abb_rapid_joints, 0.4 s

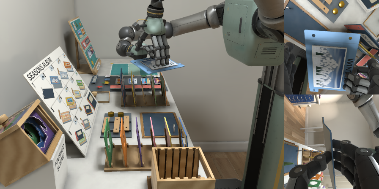R joints 67 35 -70 82 -62 67 29, 468 1 215, -54 84 0, -1 0 100, 0, tips 0 -7 143, 23 6 146, 0 6 146, -23 6 146. L joints 131 31 -113 111 -67 29 -65, 504 99 249, 9 -14 -99, 53 -83 17, 126, tips 0 78 144, 23 -76 145, 0 -76 145, -23 -76 145. Torso joints 723. Base. Camera 628 1124 471, -9 -93 -35, -100 9 1
T_ROB_R: MoveAbsJ [66.8,34.9,-69.8,82.0,-62.2,67.2,28.8], vmax, fine, tool0;
T_ROB_R: g_MoveTo 0.0;
T_ROB_R: Set_thumb [0.0,-7.1,143.1];
T_ROB_R: Set_index [23.0,6.5,146.0];
T_ROB_R: Set_middle [0.0,6.5,145.8];
T_ROB_R: Set_ring [-23.0,6.4,146.0];
T_ROB_L: MoveAbsJ [131.4,30.8,-113.1,111.1,-66.6,28.7,-65.1], vmax, fine, tool0;
T_ROB_L: g_MoveTo 126.1;
T_ROB_L: Set_thumb [0.0,77.6,143.6];
T_ROB_L: Set_index [23.0,-75.9,145.5];
T_ROB_L: Set_middle [0.0,-75.9,145.5];
T_ROB_L: Set_ring [-23.0,-75.9,145.5];
Set_torso [723.1];
Set_base [0.0,0.0,0.0];

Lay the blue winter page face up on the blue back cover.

T_ROB_R: Set_thumb [0.0,17.9,127.0];
T_ROB_R: Set_index [23.0,-8.9,138.7];
T_ROB_R: Set_middle [0.0,-9.4,137.1];
T_ROB_R: Set_ring [-23.0,-10.4,137.2];
T_ROB_L: MoveAbsJ [130.6,31.9,-113.1,112.3,-65.6,26.7,-64.5], vmax, fine, tool0;
T_ROB_L: Set_thumb [0.0,75.1,145.1];
T_ROB_L: Set_index [23.0,-75.1,145.9];
T_ROB_L: Set_middle [0.0,-75.1,145.9];
T_ROB_L: Set_ring [-23.0,-75.1,145.9];
